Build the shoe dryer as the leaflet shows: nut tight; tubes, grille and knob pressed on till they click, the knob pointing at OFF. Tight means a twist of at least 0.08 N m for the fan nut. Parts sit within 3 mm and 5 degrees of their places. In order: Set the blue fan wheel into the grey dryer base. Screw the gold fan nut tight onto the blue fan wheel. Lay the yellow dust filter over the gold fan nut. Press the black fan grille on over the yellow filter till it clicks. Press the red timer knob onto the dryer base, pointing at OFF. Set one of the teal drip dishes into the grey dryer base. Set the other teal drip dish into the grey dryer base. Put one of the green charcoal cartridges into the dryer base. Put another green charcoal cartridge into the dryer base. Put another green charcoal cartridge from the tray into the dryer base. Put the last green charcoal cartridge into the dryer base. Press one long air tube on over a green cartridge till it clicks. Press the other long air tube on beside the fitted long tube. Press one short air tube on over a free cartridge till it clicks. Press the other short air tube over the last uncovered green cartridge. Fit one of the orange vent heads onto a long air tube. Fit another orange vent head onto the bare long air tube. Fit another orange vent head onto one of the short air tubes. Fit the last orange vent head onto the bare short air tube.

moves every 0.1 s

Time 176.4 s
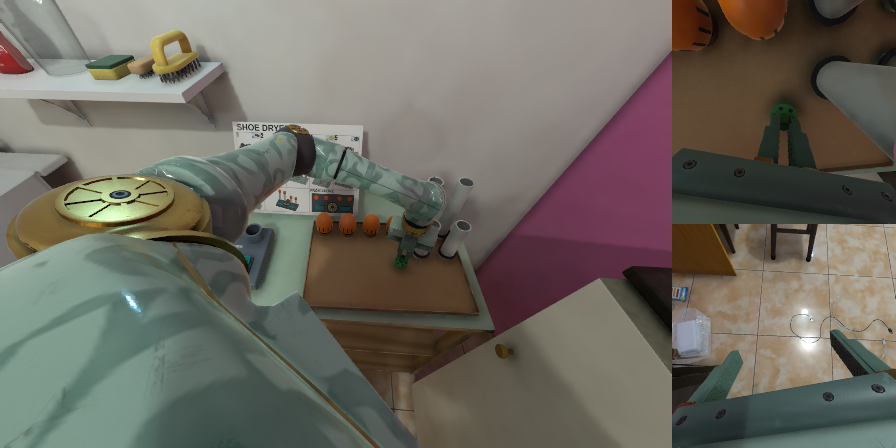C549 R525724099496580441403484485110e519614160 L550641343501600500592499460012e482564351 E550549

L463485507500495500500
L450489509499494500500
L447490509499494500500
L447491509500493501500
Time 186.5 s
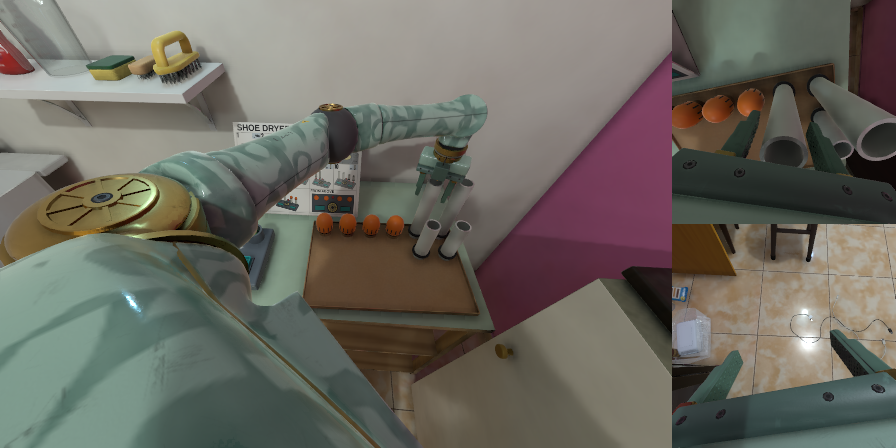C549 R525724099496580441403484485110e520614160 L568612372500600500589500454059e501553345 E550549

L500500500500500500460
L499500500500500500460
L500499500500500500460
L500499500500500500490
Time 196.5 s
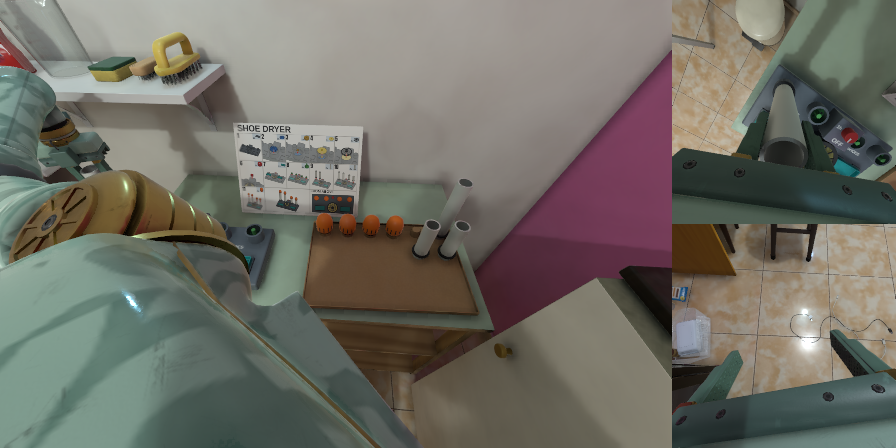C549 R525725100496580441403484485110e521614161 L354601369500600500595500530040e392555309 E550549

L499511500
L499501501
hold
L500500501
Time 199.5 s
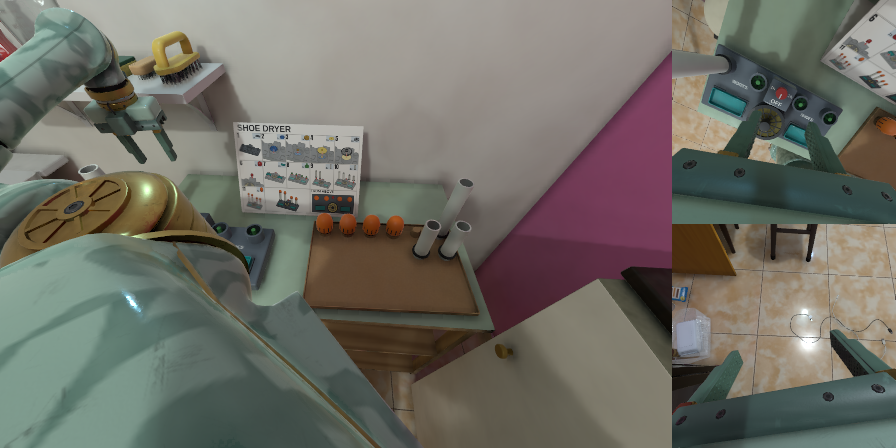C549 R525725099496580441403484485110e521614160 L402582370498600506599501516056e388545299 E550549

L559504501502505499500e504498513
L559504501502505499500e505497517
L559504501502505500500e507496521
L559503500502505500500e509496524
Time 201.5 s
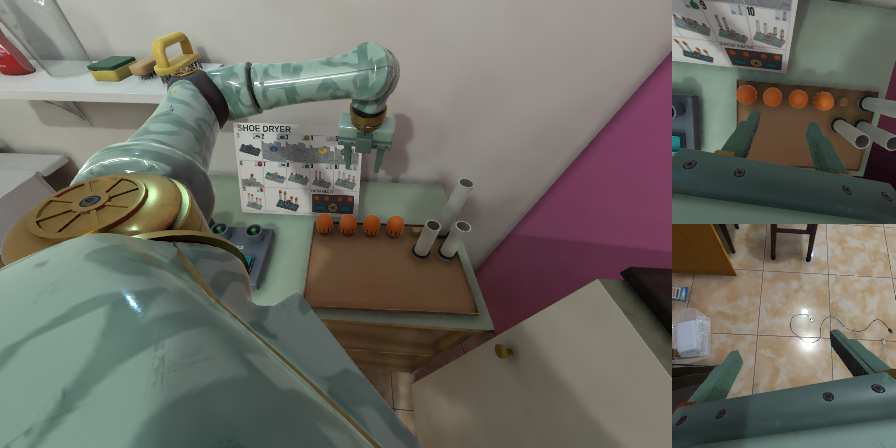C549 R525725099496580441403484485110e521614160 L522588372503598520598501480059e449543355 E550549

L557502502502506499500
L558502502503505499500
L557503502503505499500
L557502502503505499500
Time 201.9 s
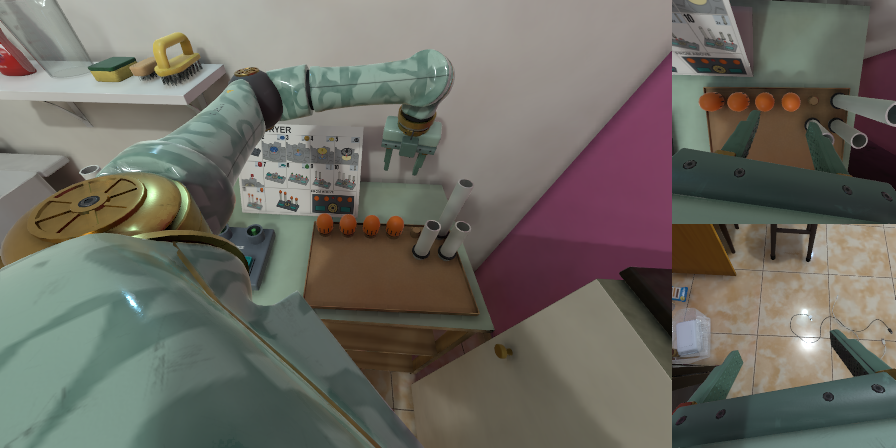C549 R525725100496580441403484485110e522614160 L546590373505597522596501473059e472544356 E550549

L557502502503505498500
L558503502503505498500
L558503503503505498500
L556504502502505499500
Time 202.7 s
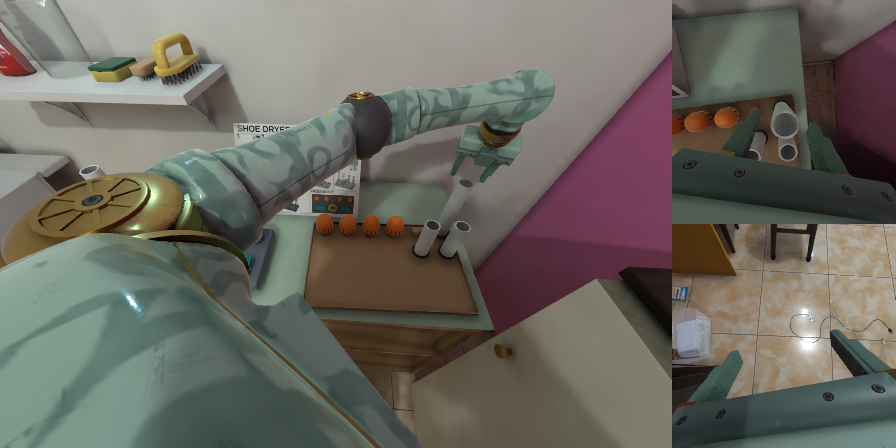C549 R525725100496580441403484485110e522614160 L588596373510596526592501461059e513547338 E550549

hold
L500501502
hold
hold
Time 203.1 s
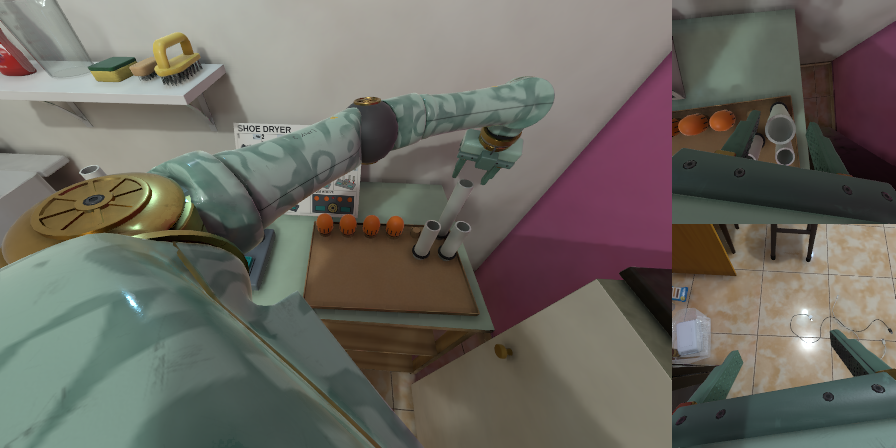C549 R525725100496580441403484485110e522614160 L589597374510596527592501461059e515548336 E550549

hold
hold
L499499500
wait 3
L499506499500501499500
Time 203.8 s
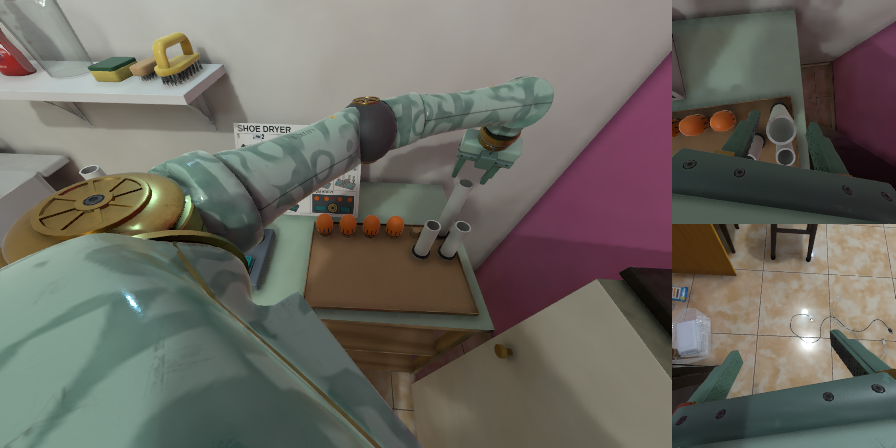C549 R525725100496580441403484485110e522614160 L589597374510596527592501461059e514548337 E550549

L498513498
L498518498500501499500
L499520499
L500521499
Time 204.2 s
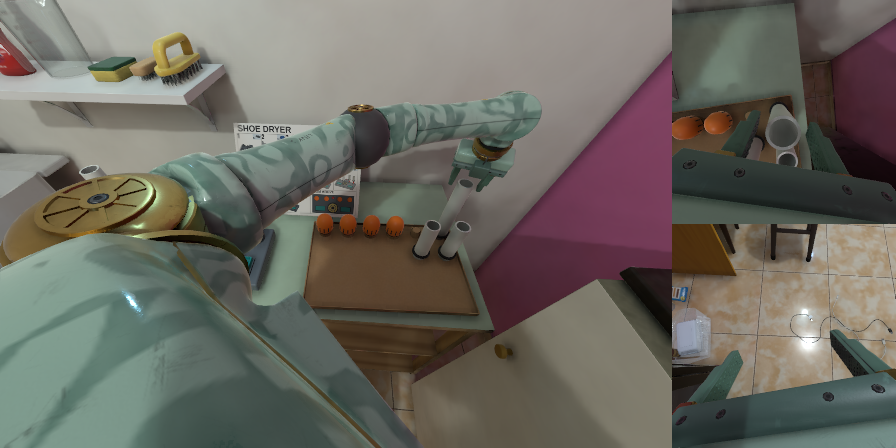C549 R525725099496580441403484485110e522614160 L588604373512596527591500459059e513551338 E550549

L500521500
L500518500
L499515500
L499508499
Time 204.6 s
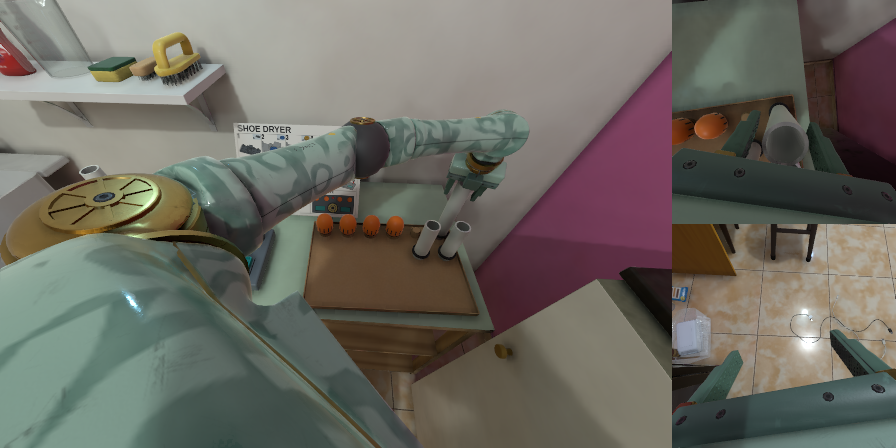C549 R525725099496580441403484485110e522614160 L588612373512596527591500459059e513555337 E550549

L500503500
L500500500
hold
L500499500500500500460
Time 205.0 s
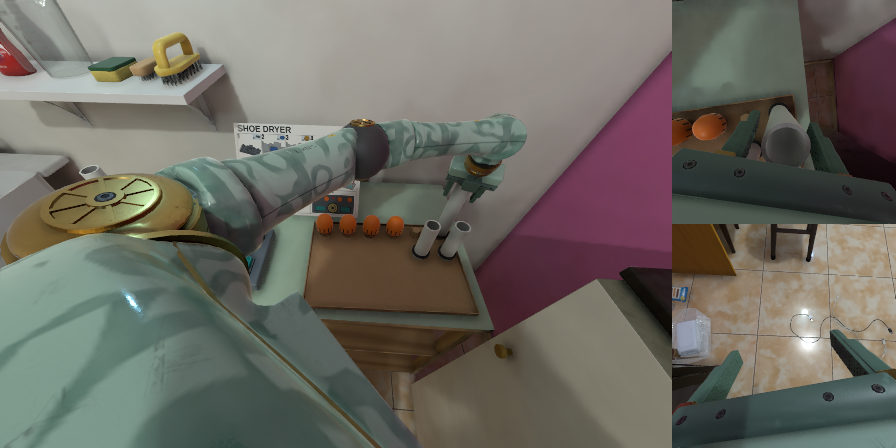C549 R525725100496580441403484485110e522614160 L588613373512596527591500459059e513556337 E550549

L500499500500500500460
L500499499500500500460
L500499499500500500490
L499500500500500500490
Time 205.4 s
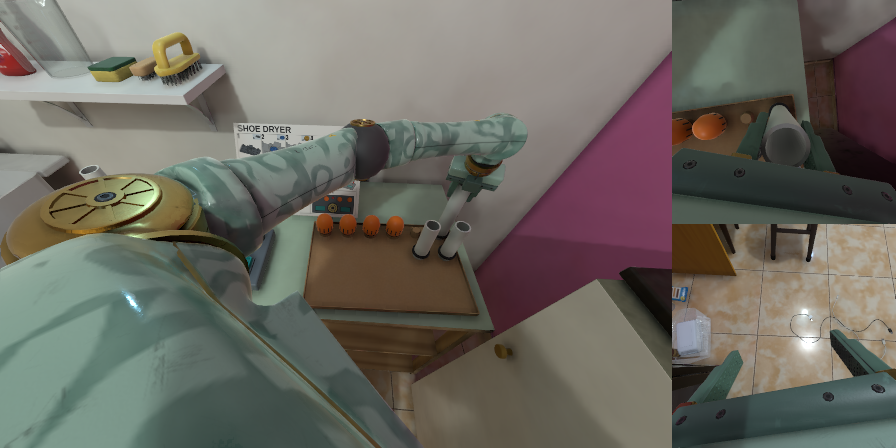C549 R525725099496580441403484485110e522614160 L588613373512596527591500460040e513556337 E550549

L499500500500500500490
hold
hold
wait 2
L500490500
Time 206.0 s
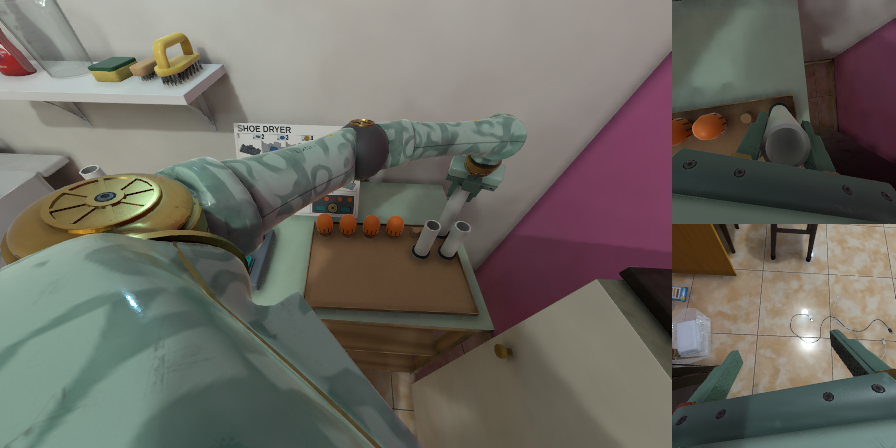C549 R525725100496580441403484485110e522614160 L588612373512596527591500459040e513556337 E550549

L500480500
L500469500
L500463500
L499455500500499500500
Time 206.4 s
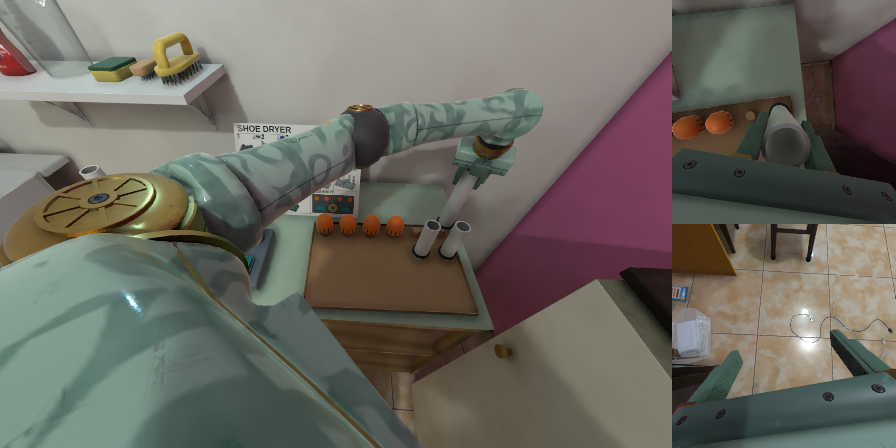C549 R525725099496580441403484485110e522614160 L588599373512596527591500460040e512551338 E550549

L495450501500498500500e495472506
L480455503500494499500
L463465506500490499500
L450479509500487499500
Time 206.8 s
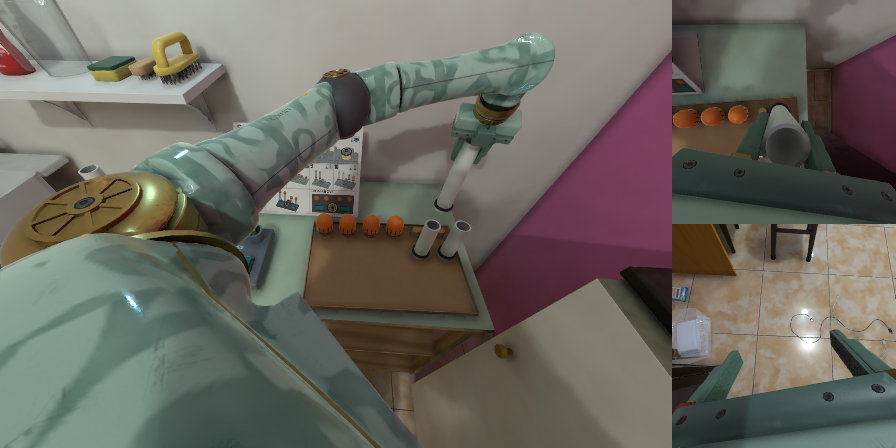C549 R525725099496580441403484485110e521614160 L578582375511595528595498469040e504541344 E550549

L444490510500485500500
L443497509499483500500
L443498508499483500500
L442499508499484499500
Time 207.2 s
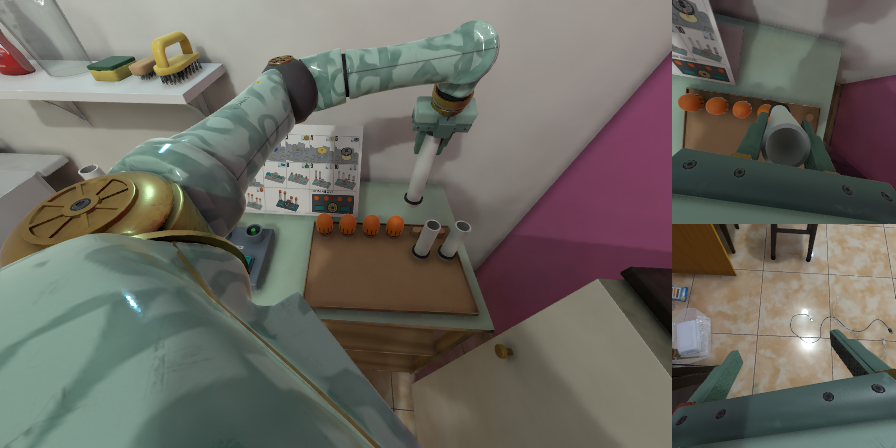C549 R525725099496580441403484485110e521614160 L555580379505595530600497491040e484539353 E550549

L441499508499484499500
L442499507499483499500
L442499506500483500500
L442499505500484500500
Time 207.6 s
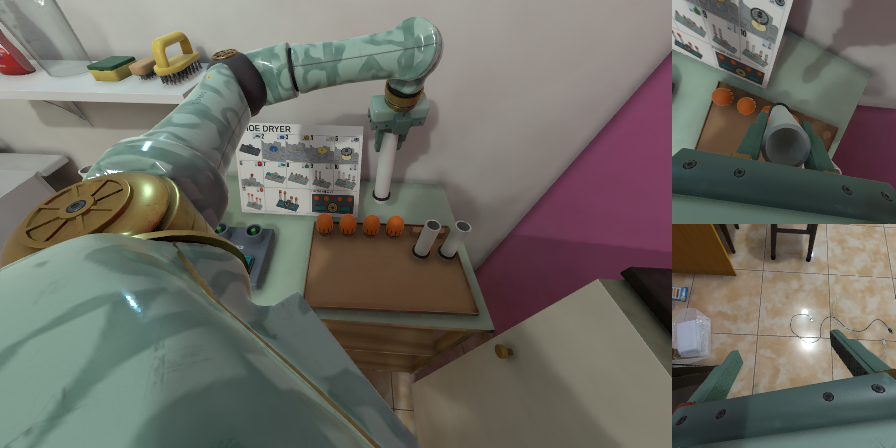C549 R525725099496580441403484485110e521614160 L531580382500595531599495514040e463538356 E550549

L442498504500484500500
L441498503500484500500
L442498502500484499500
L442499501499484499500
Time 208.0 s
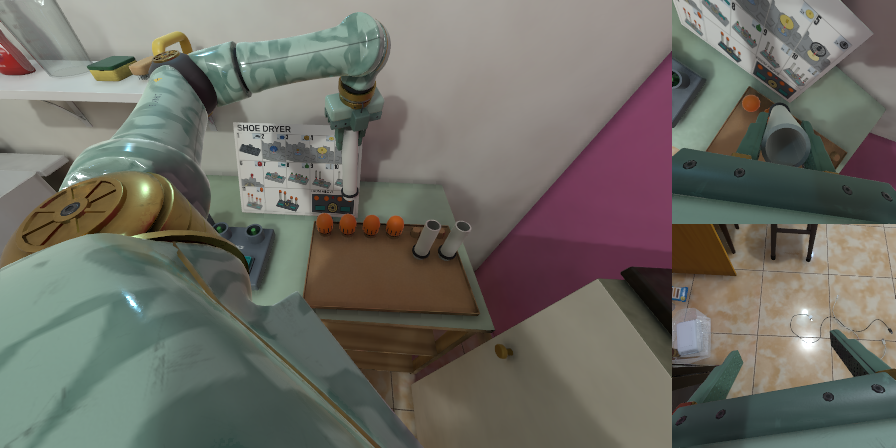C549 R525725099496580441403484485110e521614160 L508579383495595530593494536040e443538353 E550549

L442498500500483500500
L442498498500484500500
L442498497500484500500
L442498497500484499500
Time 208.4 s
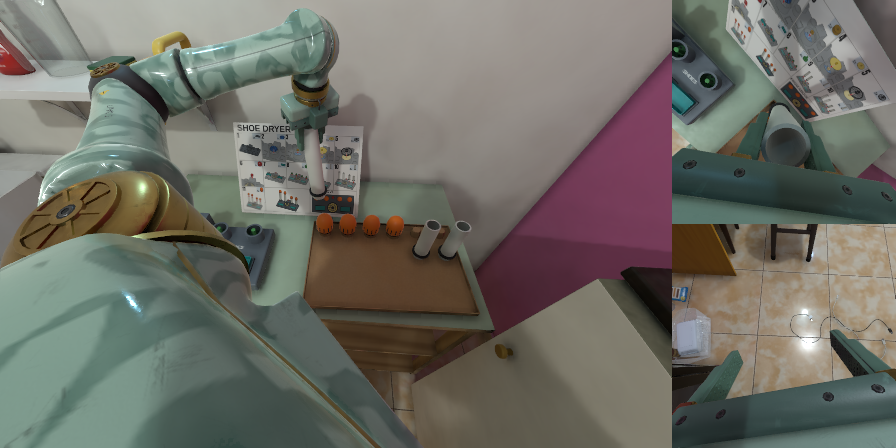C549 R525725099496580441403484485110e521614160 L484578382489595529583493556040e425540346 E550549

L442498496500484500500
L442498495500484500500
L442498494501484500500
L442499493501484500500
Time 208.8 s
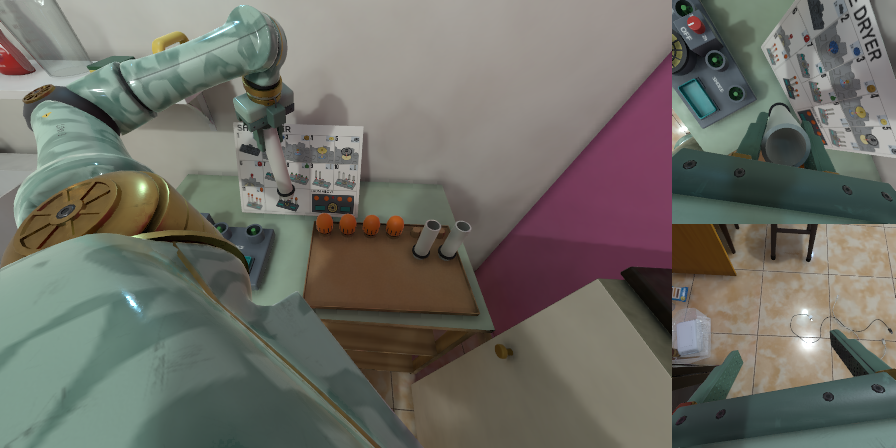C549 R525725099496580441403484485110e521614160 L460577380484595527568491572040e409543334 E550549

L442499492500485500500
L443499491500485499500e471494462
L443498490501485500500e473490461
L444497489501485501500
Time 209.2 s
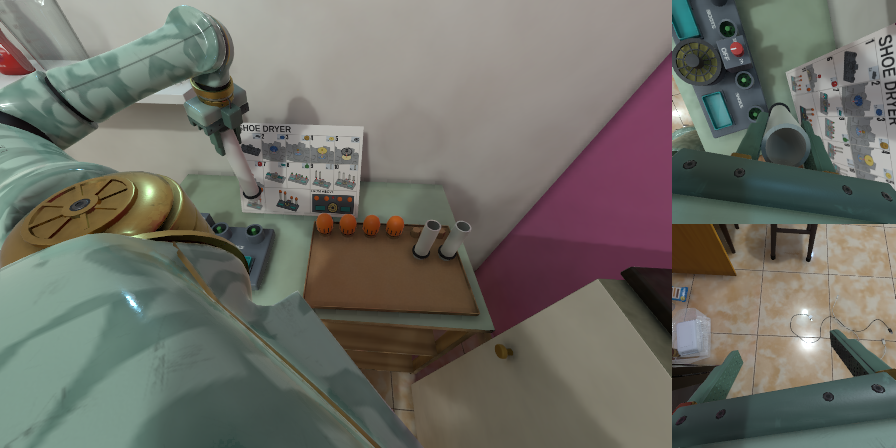C549 R525725099496580441403484485110e521614160 L436577377479595523551490585040e397542319 E550549

L445497488501485500500
L445498488501485500500e483494462
L444497488501485500500e486496464
L445497487501486500500e489501467
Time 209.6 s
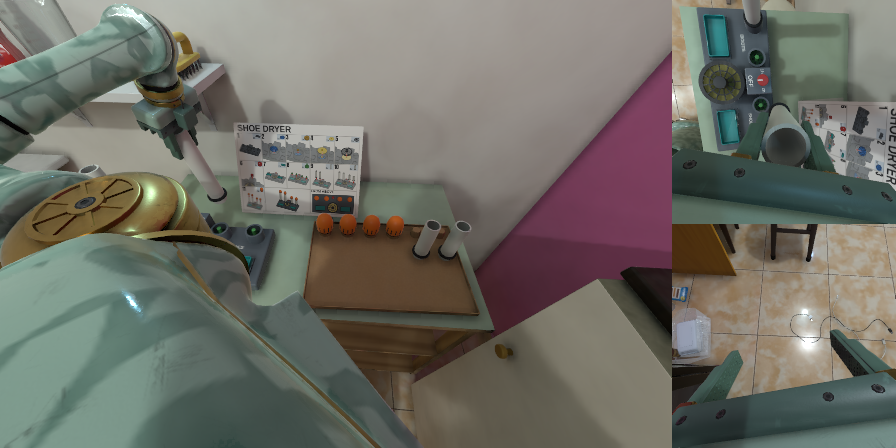C549 R525725099496580441403484485110e522614160 L413576372475595520532489594040e389540304 E550549

L445497487501486500500e491505469
L446498487501486500500e494506475
L446500487501486500500e495508476
L449508487501487501500e497513480
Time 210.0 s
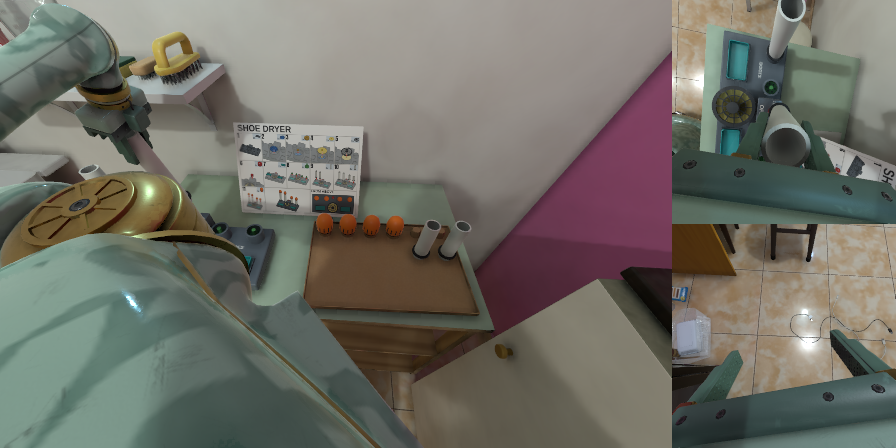C549 R525725099496580441403484485110e521614160 L390576366473595516512487598040e386543292 E550549

L455517488501488501500e498518484
L468527492500491500500e500523489
L481532496500495500500e502525493
L491530498e502523496
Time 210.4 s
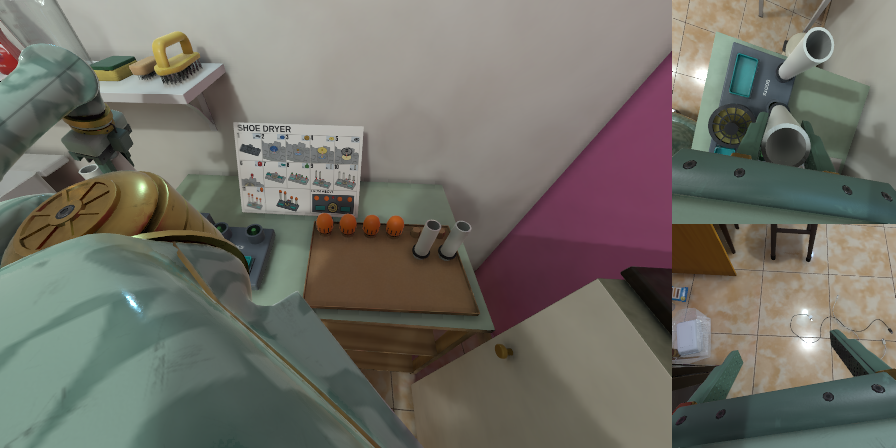C549 R525724099496580441403484485110e521614160 L378588363471595513501487599040e386552287 E550549

L497522499500499500500e502517497
L500511500e501508498
L501504500
hold
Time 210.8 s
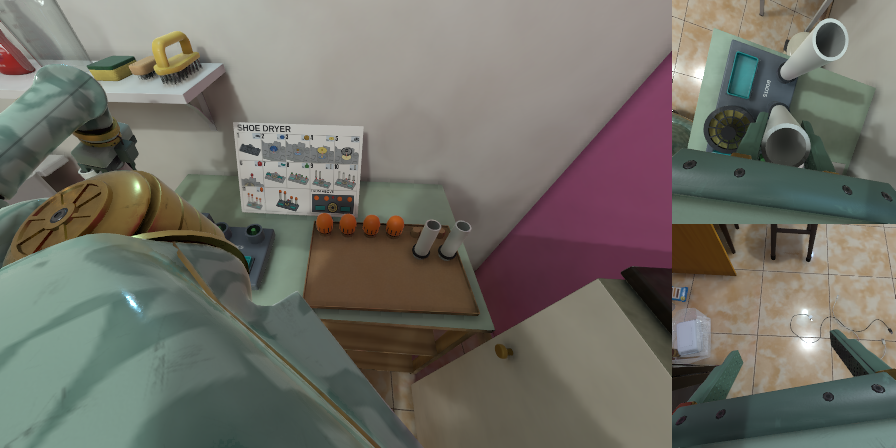C549 R525724099496580441403484485110e521614160 L378593363471595512501487599040e387556286 E550549

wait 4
L501499499
hold
hold
hold
L500501500
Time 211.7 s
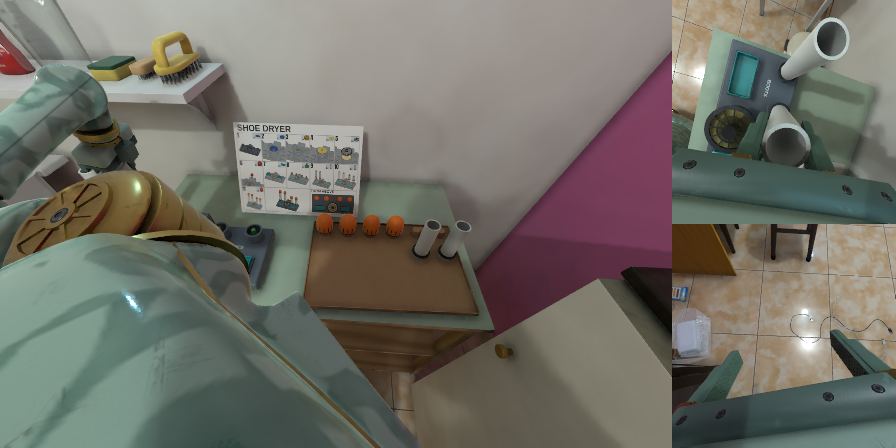C549 R525724099496580441403484485110e521614160 L378592362471595512501487599040e387556286 E550549

L500503500
L499505500
L499505500
L500505500
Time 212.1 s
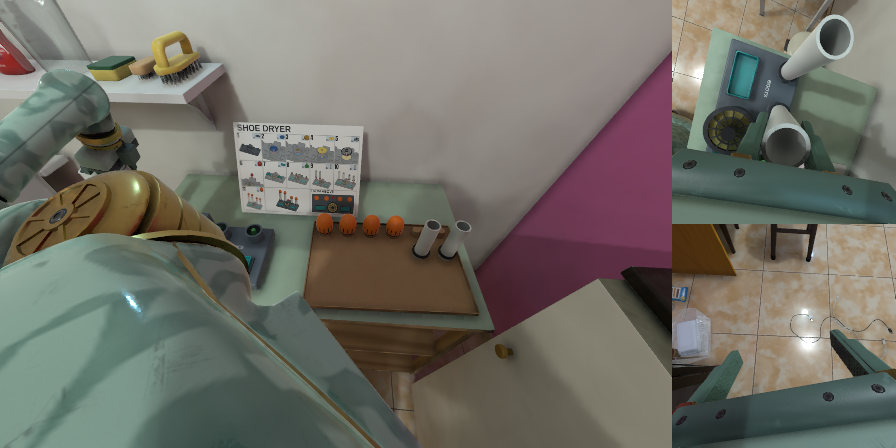C549 R525724099496580441403484485110e521614161 L378594363471595512501488599040e387557286 E550549

L501504500
L501504500
L500504499
L500503499
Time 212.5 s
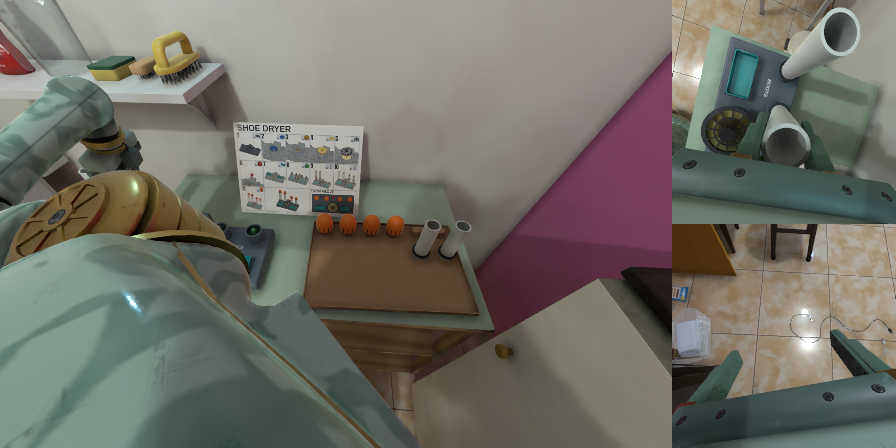C549 R525724099496580441403484485110e521614160 L378597362471595512501487599040e387558285 E550549

L500501498
L500501497
L500501496
L500501497
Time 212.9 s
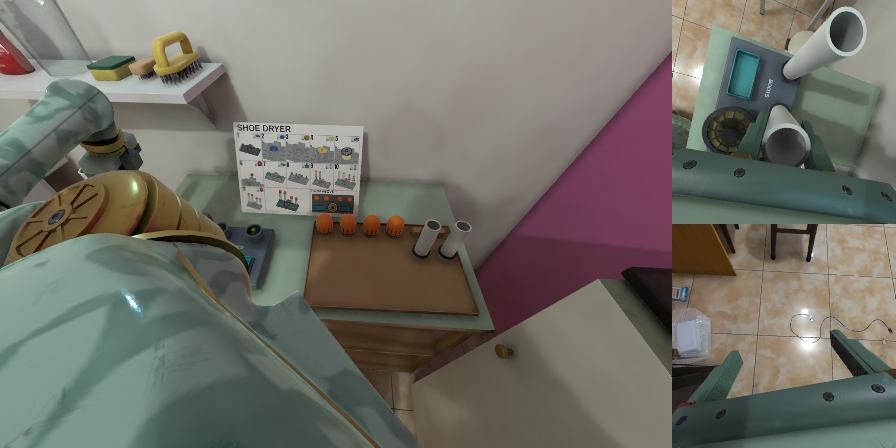C549 R525724099496580441403484485110e521614160 L378597361471595513501487599040e387559284 E550549

L500501499498500500500e501501503
L500501502496500500500
L500501504495500500500
L500501504495500500500
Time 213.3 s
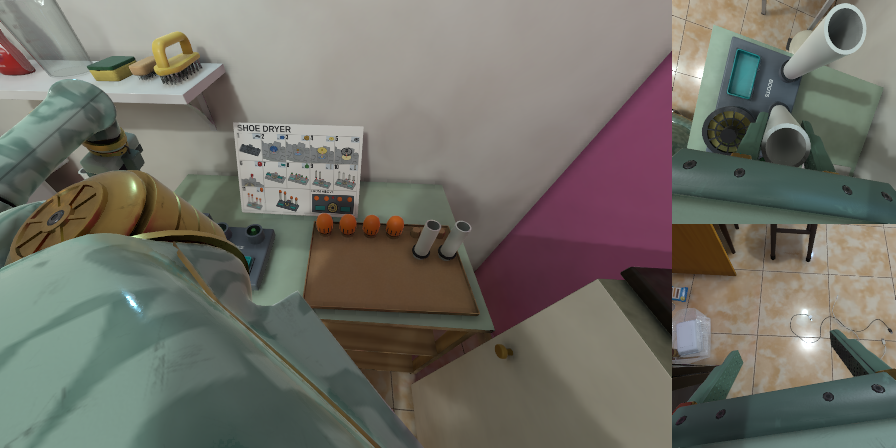C549 R525725099496580441403484485110e521614160 L378598362471595510501489599040e387559286 E550549

L500500504495500500500
L500500504496500500500
L500501504496501500500
L500501504496500500500
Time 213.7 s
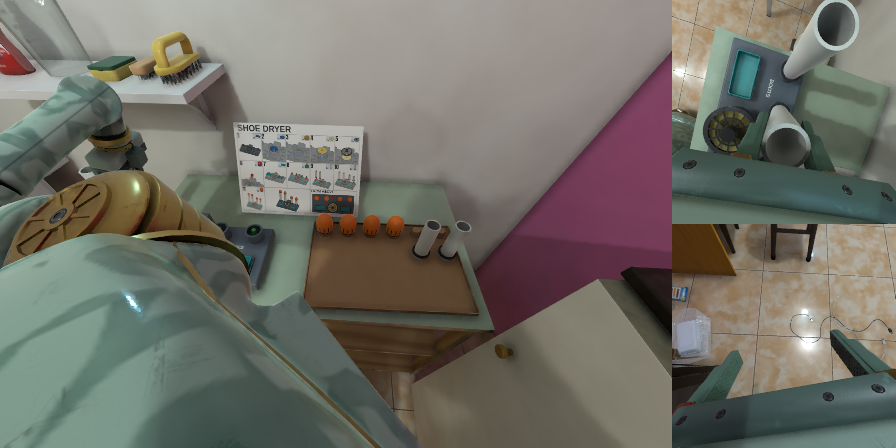C549 R525725099496580441403484485110e521614160 L378598365471596506501494600040e387556290 E550549

L500501504497500500500
L500500505497500500500
L500501504497500500500
L500503503
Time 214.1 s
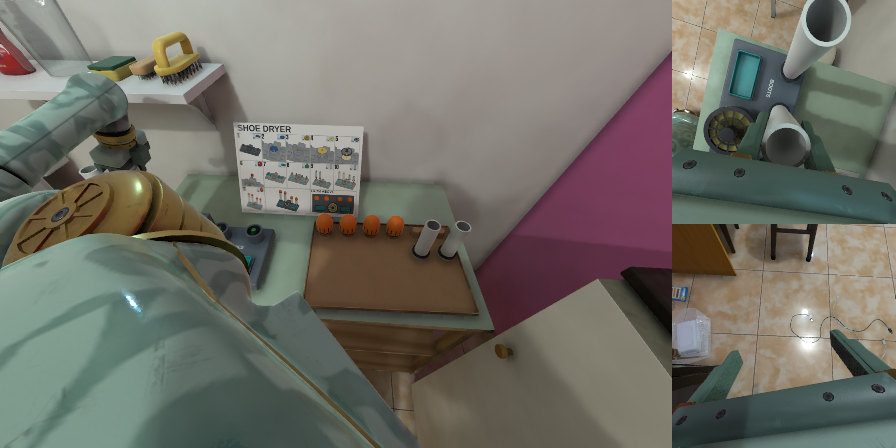C549 R525725099496580441403484485110e521614160 L378599367472596501501499600040e388555295 E550549

L500504501
L501504501
L501505500
L500505500e501507499
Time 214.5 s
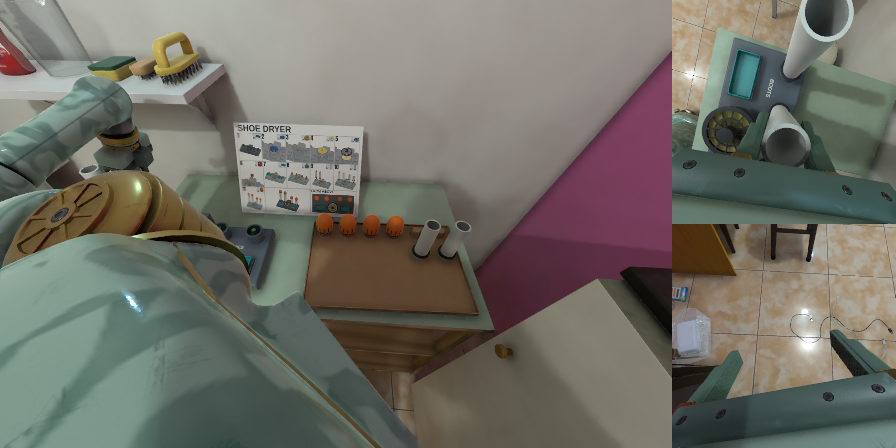C549 R525725100496580441403484485110e521614161 L378600367471596501501500600040e388555295 E550549

L500508500
L499510501500500500500
L499501501
hold
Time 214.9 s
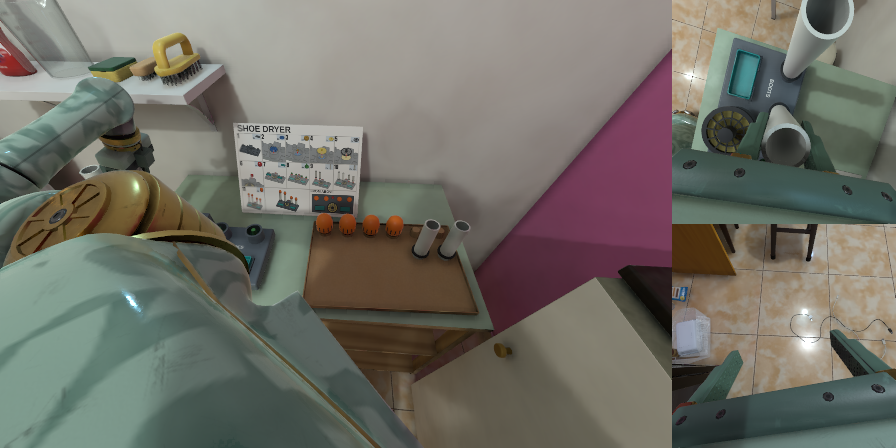C549 R525725100496580441403484485110e521614161 L378600367471596501501499600040e388556296 E550549

hold
hold
hold
hold
hold
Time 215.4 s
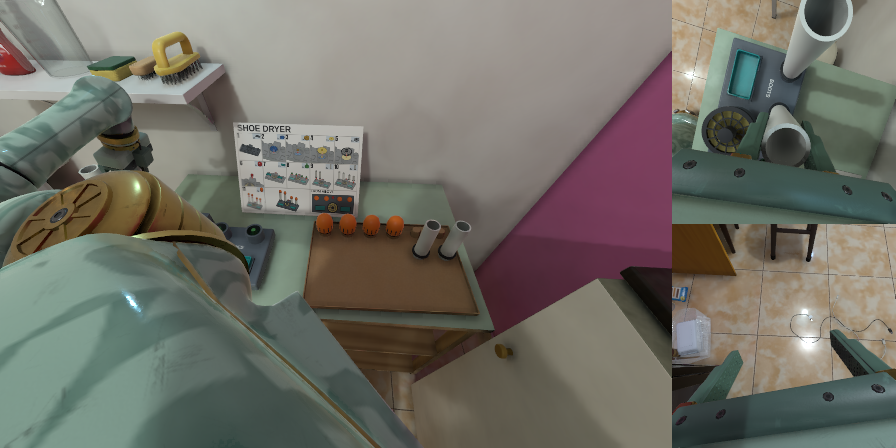C549 R525725099496580441403484485110e521614161 L378600367471596501501500600040e388555295 E550549

L500502500
L500505500
L500507500
L499510500
L499512501
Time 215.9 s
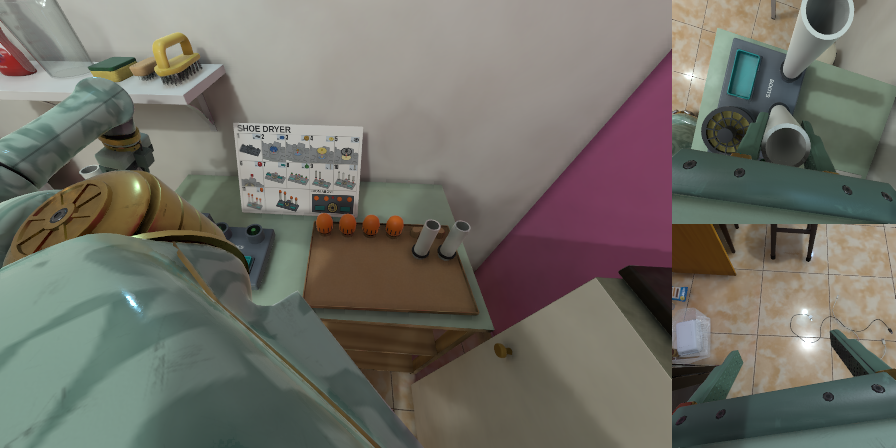C549 R525725100496581441403484485110e521614161 L378600367470596501501499600040e388556296 E550549

L499514501
L499501502500500500500
L500501500
L500501500
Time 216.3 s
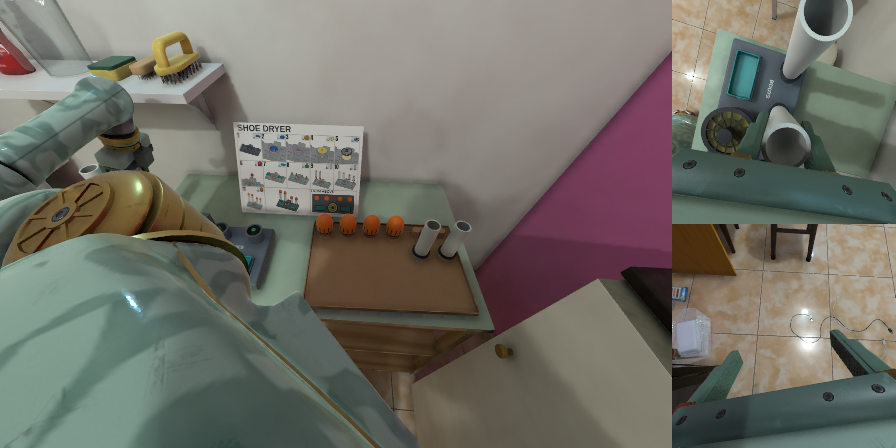C549 R525725099496580441403484485110e521614160 L378601367471596501501500600040e388554295 E550549

hold
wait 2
L500499500501500499500
L500498499
hold
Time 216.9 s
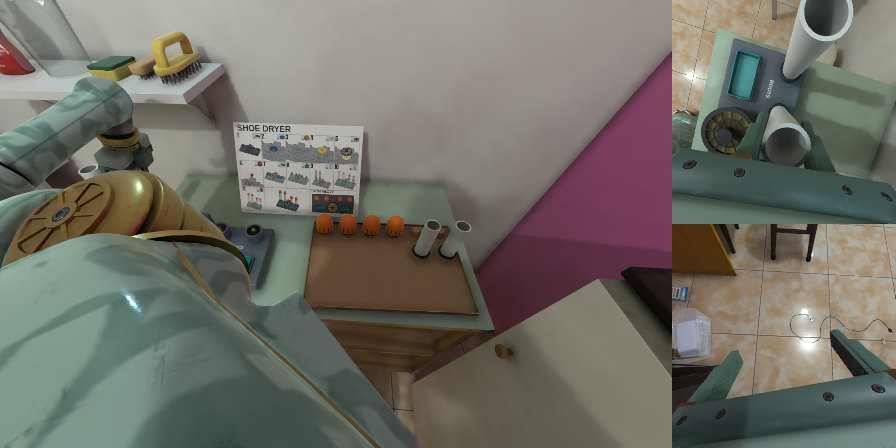C549 R525725099496580441403484485110e521614160 L378601367471596501501500600040e388554295 E550549

hold
L500499499500500500500
hold
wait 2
L500499499500500500516
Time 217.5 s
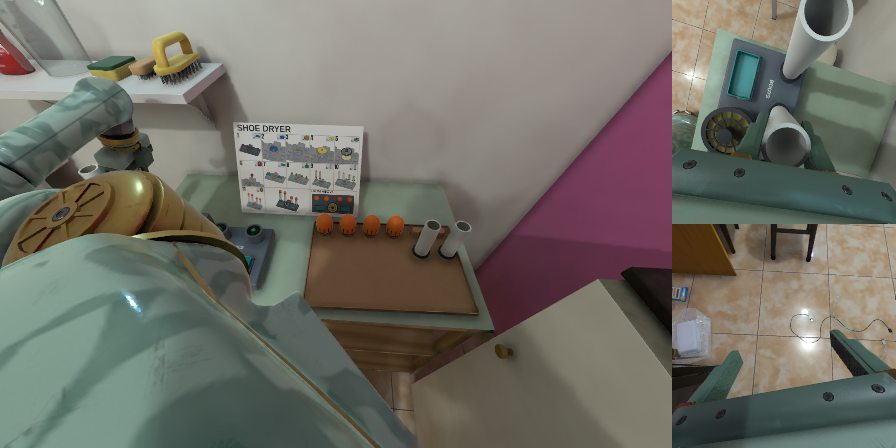C549 R525725099496580441403484485110e521614160 L378601367471596501501500600042e388554295 E550549

hold
hold
hold
L500497500
L500488500
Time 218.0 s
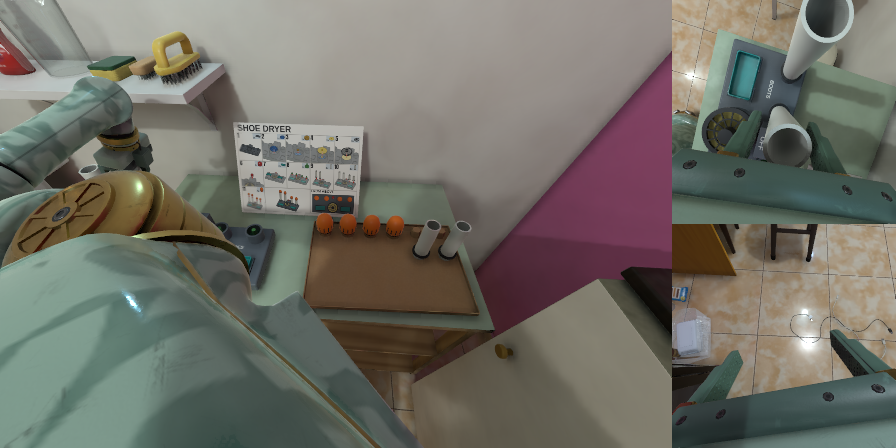C549 R525725099496580441403484485110e521614160 L377600367471596501501500600056e388554295 E550549

L501477500
L501467500e499484503
L506466499500502499500
L519473499500506498500
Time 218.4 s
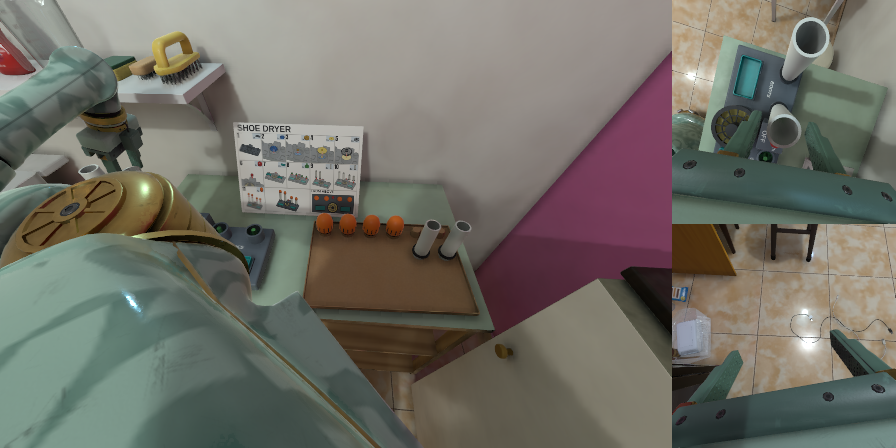C549 R525725099496580441403484485110e521614160 L378588367471596501502499600056e387548295 E550549

L534483497500511498500
L547493497499515498500e500493501
L553500496499517498500e501498504
L556503497499517498500e502499508
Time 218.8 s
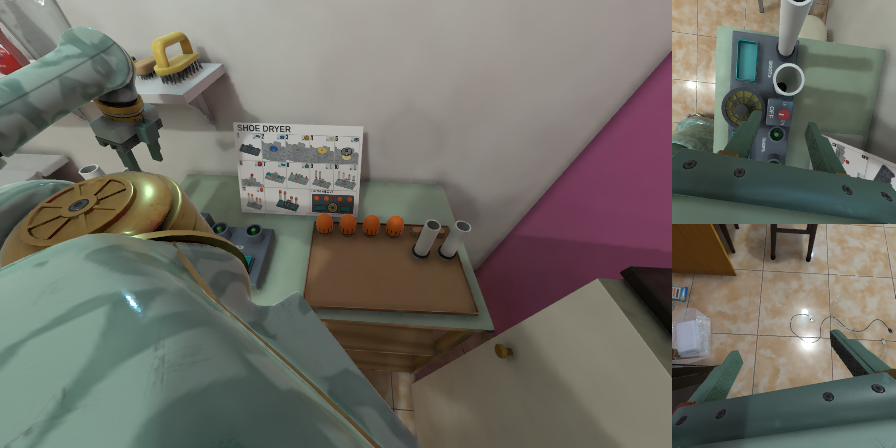C549 R525725099496580441403484485110e521614161 L396584366474596506521499598056e387544295 E550549

L556503496499517497500e502498509
L557503496498517497500e503499514
L556503496498518497500e505499518
L556504496499518497500e508499523
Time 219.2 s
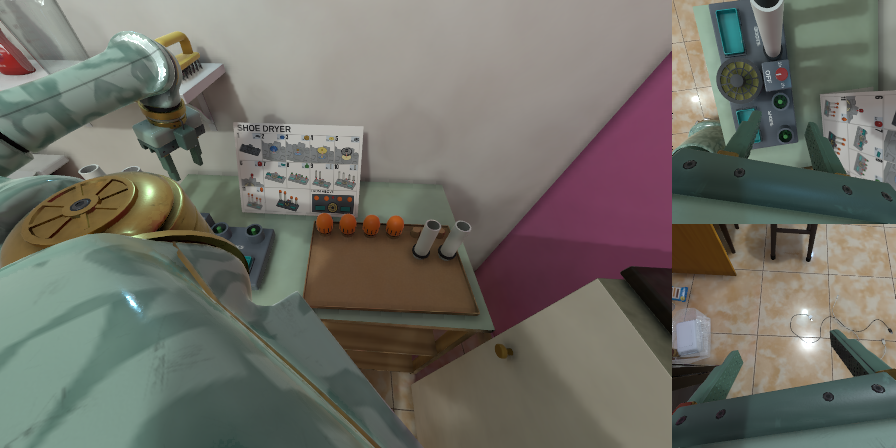C549 R525725099496580441403484485110e521614161 L419585364479597511545500589056e388543301 E550549

L556504496499518497503e509500525
L557504496498517497500e511500529
L556505496498517497500e514500532
L556505496498517497500e517500534
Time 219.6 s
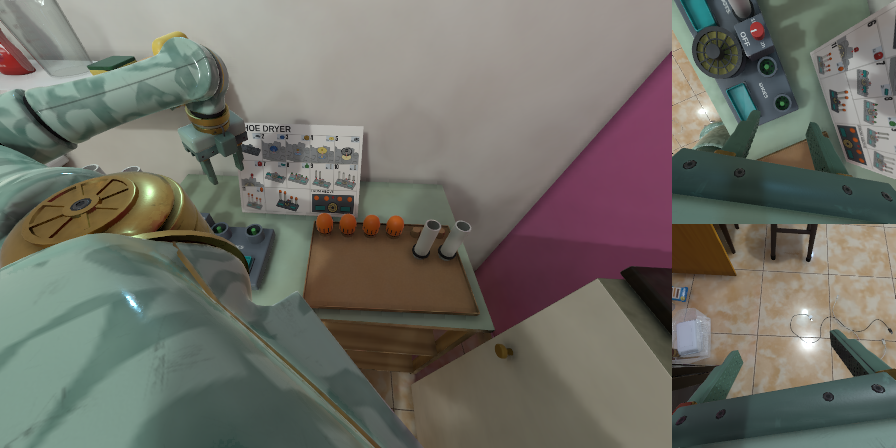C549 R525725099496580441403484485110e521614161 L439586363484598513563500578059e393543313 E550549

L555505496498518498500e521500536
L555506496498518498500
L555507495498517498500
L555507495498517498500
